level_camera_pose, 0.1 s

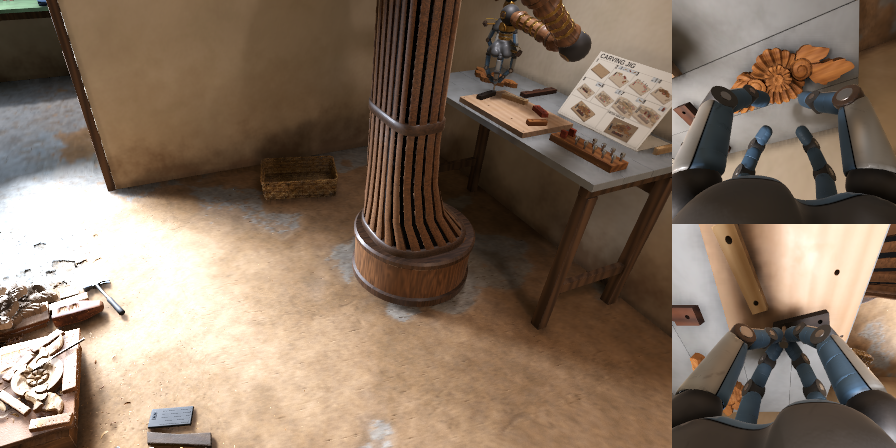R 766 698 2171, -1 100 -1, -92 0 39, 11, tips 0 -15 178, 15 0 179, 0 15 179, -15 0 179. L 875 666 2508, 0 100 0, -74 0 67, 62, tips 0 41 179, 41 0 179, 0 -41 179, -41 0 178. Base. Camera 808, 1 58 81, 100 -1 0
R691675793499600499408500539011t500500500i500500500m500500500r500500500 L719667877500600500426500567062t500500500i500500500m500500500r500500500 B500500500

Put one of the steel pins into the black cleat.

R690675796500600500408500539000t500505497i492500496m500491495r509500495 Lm501500500
